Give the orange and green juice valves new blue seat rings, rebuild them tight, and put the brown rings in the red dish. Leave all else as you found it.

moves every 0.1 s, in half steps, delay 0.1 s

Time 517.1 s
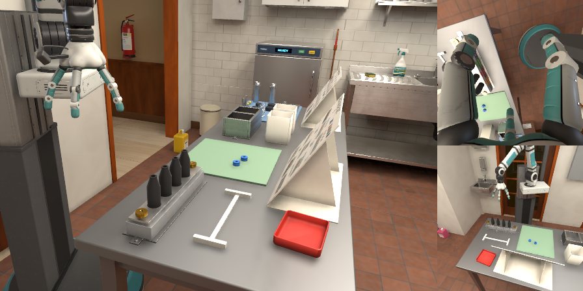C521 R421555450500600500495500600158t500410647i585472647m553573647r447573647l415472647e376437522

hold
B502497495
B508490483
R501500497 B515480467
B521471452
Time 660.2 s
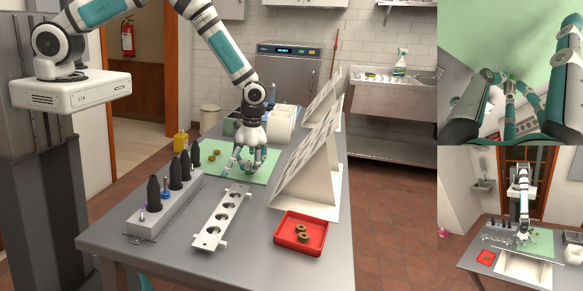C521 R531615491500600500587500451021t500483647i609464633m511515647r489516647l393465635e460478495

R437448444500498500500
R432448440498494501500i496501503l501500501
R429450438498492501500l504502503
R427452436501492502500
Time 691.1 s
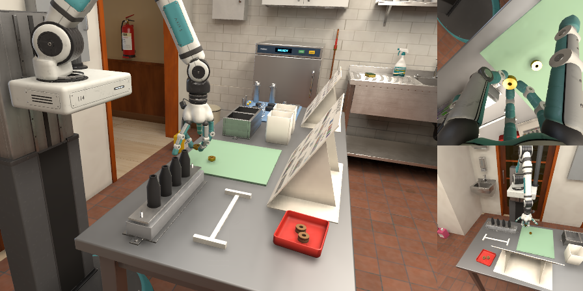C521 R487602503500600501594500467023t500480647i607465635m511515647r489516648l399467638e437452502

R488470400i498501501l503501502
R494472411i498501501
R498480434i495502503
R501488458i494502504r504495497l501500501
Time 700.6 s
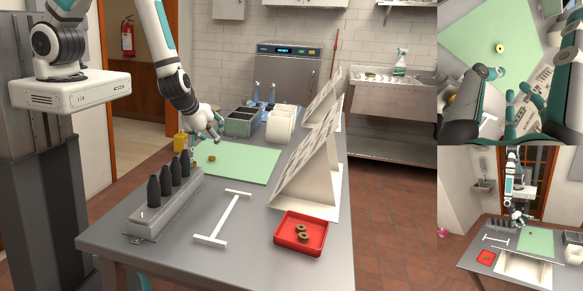C521 R498591498540576552590479461038t500473647i613463629m516522647r484522646l380464622e433452480

R495498542l506499505
R514498512l504500504
R531498475l501500501
R539498447
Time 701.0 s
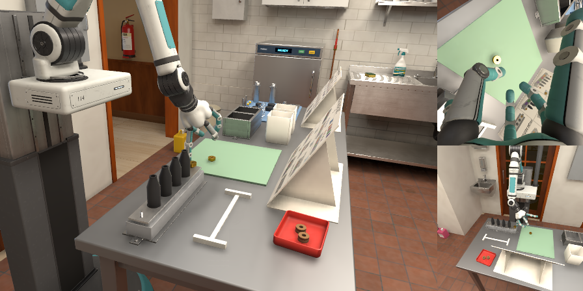C521 R498591505540576552590479461038t500473647i613463629m516522647r484522646l387463629e433451484

R534498436l498501499
R529498434l496507499
R501500455l486501489
R480498486l492500493
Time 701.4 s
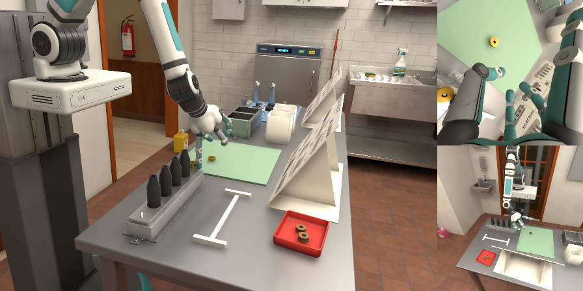C521 R505592492540575553590480460038t500473647i613463629m516522647r484522646l391464633e436454477

R463498524l496499496
R458498550
R462498562
R471498561l506499506
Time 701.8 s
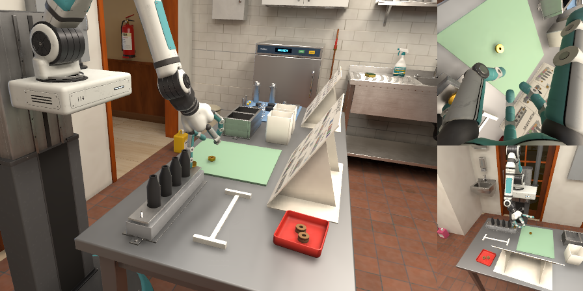C521 R497591500540576552590479461038t500473647i613463629m516522647r484522646l380463622e433451481

R495498542l508500508
R514500512
R531498475l501500501
R539498447
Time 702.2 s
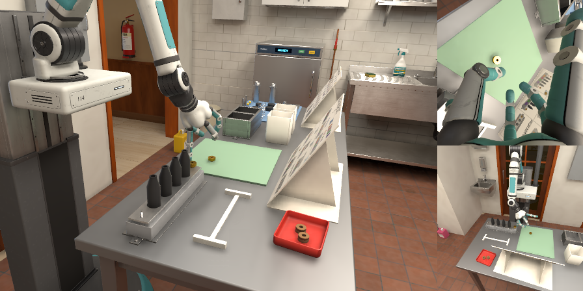C521 R498591505540576552590479461038t500473647i613463629m516522647r484522646l388463630e433451484

R534498436l498501499
R527498435l492503495
R501500455l488500490
R480498486l495500495
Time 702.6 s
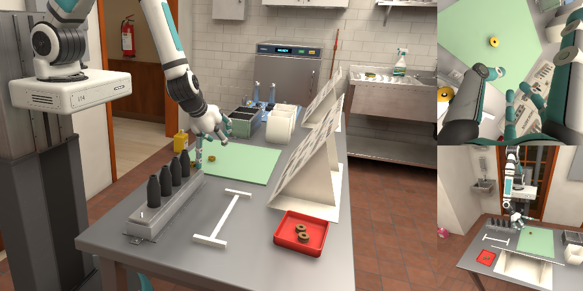C521 R505592493540575553590480460038t500473647i613463629m516522647r484522646l390463632e436454478

R463498524
R456498551l498500499
R462498562l499499499
R471498561l506499505
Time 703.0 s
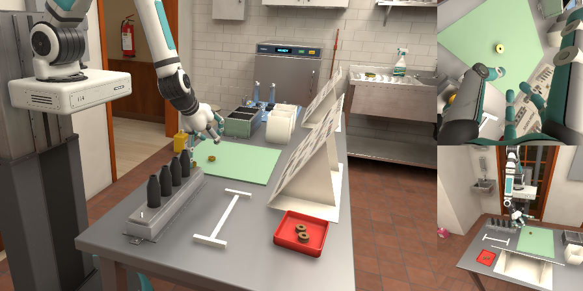C521 R498591498540576552590479461038t500473647i613463629m516522647r484522646l379465622e434452480

R494498541l510500509
R513500511l504500504
R531500475
R541498448
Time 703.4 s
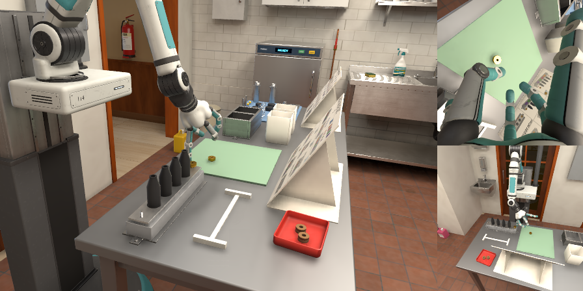C521 R498592505540576552590479461038t500473647i613463629m516522647r484522646l387463629e433451484

R545498439l499502500
R548498439l494507498
R525498460l493503495
Rl495500496
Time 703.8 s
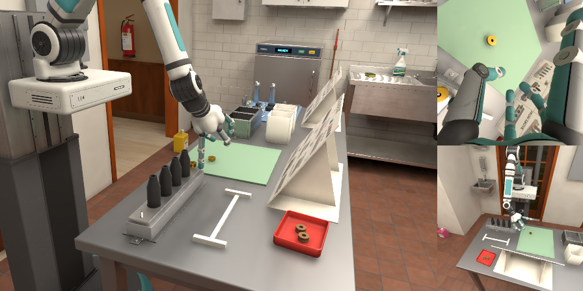C521 R508592493540575553590480460038t500473647i613463629m516522647r484522646l391464632e437455479

Rl496499496
R497498502l497499497
hold
Rl497499497
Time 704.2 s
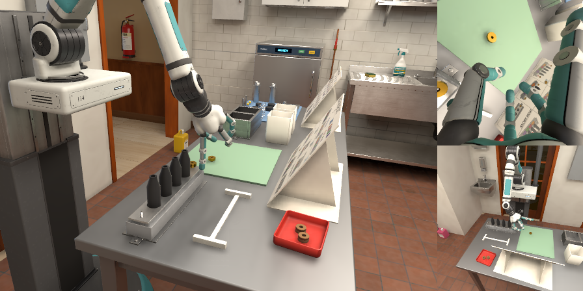C521 R508591493540575552590480461038t500473647i613463629m516522647r484522646l389464631e437455478

R487498498l496498496
R469498495
R455498506l498499498
R449498535
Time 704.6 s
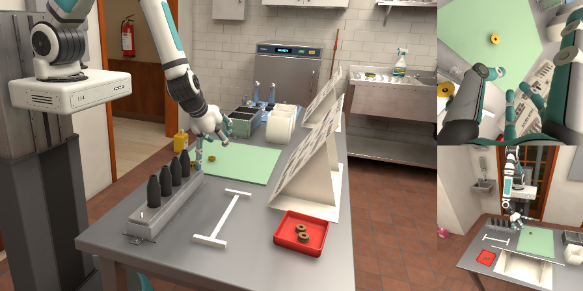C521 R504591492540575552590479461038t500473647i613463629m516522647r484522646l387463629e436454478

R456498556
R465500562l501498500
R483500554l506499506
R506498529l507500507
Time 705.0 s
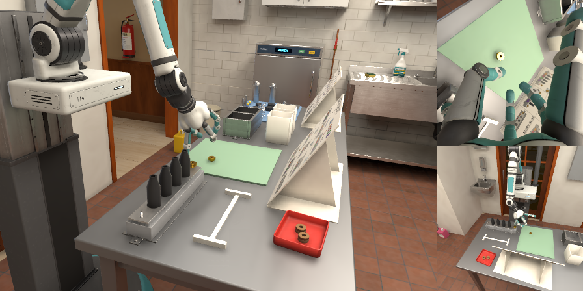C521 R496591503540576552590479461038t500473647i613463629m516522647r484522646l384463626e433450482

R524498493l502500501
R537498460l501500501
R537498441
R532498432l496502497
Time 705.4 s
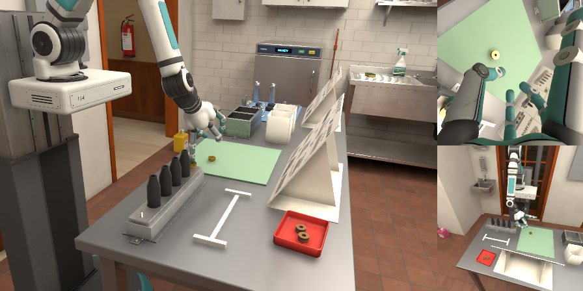C521 R502591501540575552590481460038t500473647i613463629m516522647r484522646l396459635e435452483

R515498443l491504494
R491498468l488500491
R472498507l495500496
R457498541l498499498
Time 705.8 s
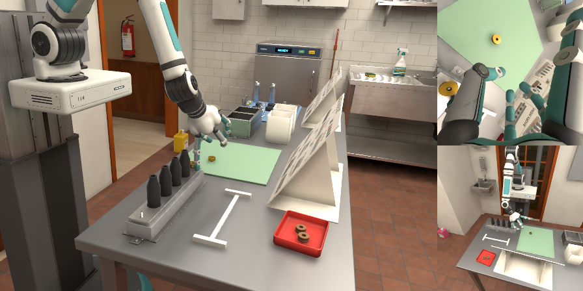C521 R504591492540575552590480460038t500473647i613463629m516522647r484522646l388464630e436454477

R457498558
R463498563l503498503
R483498554l505498505
R507500528l508500507
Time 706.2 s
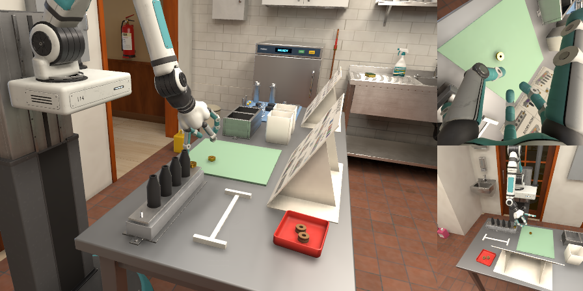C521 R496591504540576552590479461038t500473647i613463629m516522647r484522646l384463627e433450484

R524500493l503500503
R536498458l501500501
R537496441
R533498434l498502499
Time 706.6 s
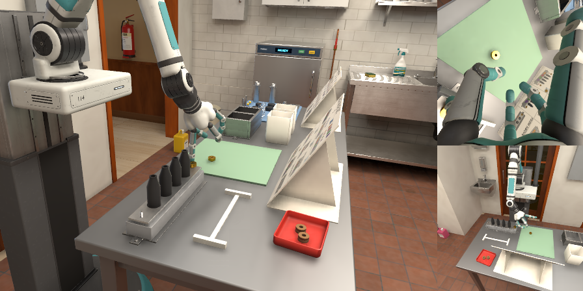C521 R501591501540575552590481460038t500473647i613463629m516522647r484522646l396457634e435452482

R517498441l491504495
R490498467l489502492
R472496507l494501495
R459498540
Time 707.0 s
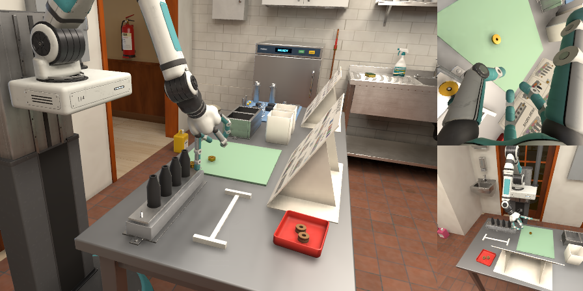C521 R504591492540575553590480460038t500473647i613463629m516522647r484522646l390465632e435454477

R457498558
R461500564l500497499
R476500558l505494503
R506500534l506497506
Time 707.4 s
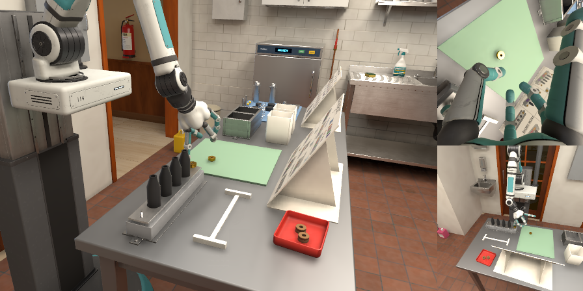C521 R496591503540576551590479462038t500473647i613463629m516522647r484522646l382465625e432450482

R525500495l501497500
R538498459
R539498440l499499499
R532498432l497502498
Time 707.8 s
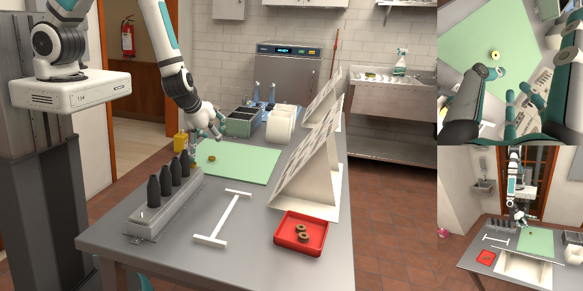C521 R502591501540575552590481460038t500473647i613463629m516522647r484522646l396458635e435452483

R513500444l491503494
R491498468l490501493
R474496506l495501496
R459496540
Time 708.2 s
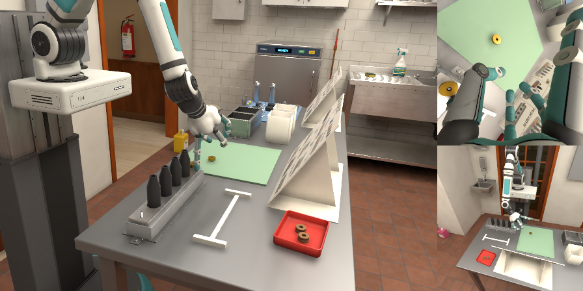C521 R503591492540575553590480461038t500473647i613463629m516522647r484522646l388464630e435453478

R457498558
R461500564l500497499
R488500563l505496504
R531500549l506498505
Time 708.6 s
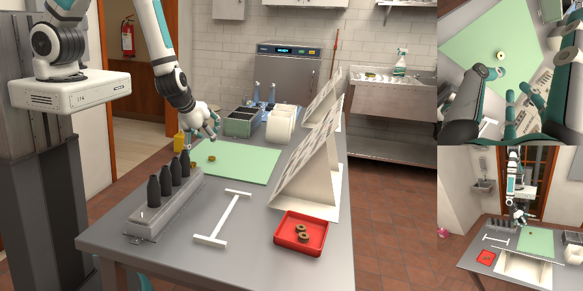C521 R496591503540576552590479462038t500473647i613463629m516522647r484522646l383464625e432450482

R560500511l502498501
R571498463l501499500
R550496431
R511496424
